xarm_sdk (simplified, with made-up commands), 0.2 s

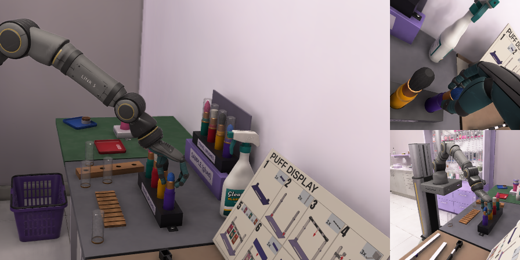R 608 -283 112, 3 0 -100, 88 -48 3, 22, tips 13 22 104, 18 55 105, 3 57 104. Base. Camera 254 -1316 623, 35 88 -32, 94 -34 9
arm.set_servo_cartesian([607.7, -283.3, 112.0, 178.6, -0.7, 61.3])
arm.set_gripper_position(233)
arm.move_thumb(13.0, 21.5, 104.4)
arm.move_index(18.1, 55.2, 105.2)
arm.move_middle(3.3, 57.1, 104.4)
base.move(0.0, 0.0, 0.0)

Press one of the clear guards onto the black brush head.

arm.set_servo_cartesian([607.7, -283.3, 130.5, 178.5, -0.7, 61.3])
arm.set_gripper_position(387)
arm.move_thumb(13.0, 14.8, 104.4)
arm.move_index(18.1, 64.2, 105.2)
arm.move_middle(3.3, 64.4, 105.4)
base.move(0.0, -0.1, 0.0)
